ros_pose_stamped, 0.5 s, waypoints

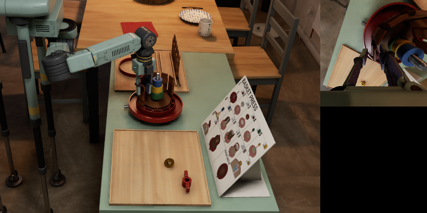R 582 -180 151, 0 0 -100, 84 54 0, 31. Base. Camera 525 -1712 1187, 7 80 -59, 100 -4 7
pose: {position: {x: 0.5815, y: -0.1799, z: 0.1513}, orientation: {x: 0.480, y: 0.877, z: 0.002, w: 0.001}}
gripper: {position: 0.0310}
base: {forward: 0.0000, left: 0.0000, turn_left: 0.000}

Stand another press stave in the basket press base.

pose: {position: {x: 0.5864, y: -0.1700, z: 0.2431}, orientation: {x: 0.484, y: 0.875, z: 0.000, w: -0.001}}
